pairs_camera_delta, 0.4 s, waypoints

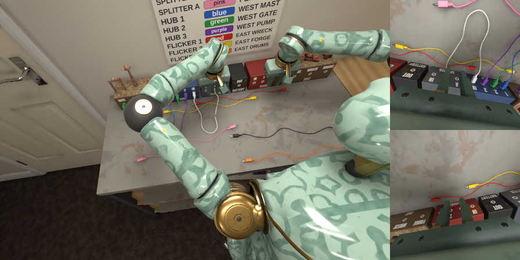R 317 -192 765, 7 36 93, -99 15 1, 22. L 73 -158 769, 7 36 93, -99 15 2, 22. Base. Camera 692, -9 -50 -86

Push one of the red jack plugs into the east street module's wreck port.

R: position x=+23 y=-7 z=-2 rotation rx=+0.6 ry=+2.6 rz=+5.8 | L: position x=+0 y=+0 z=+0 | base forward=+0 left=+0 turn_left=+0.0
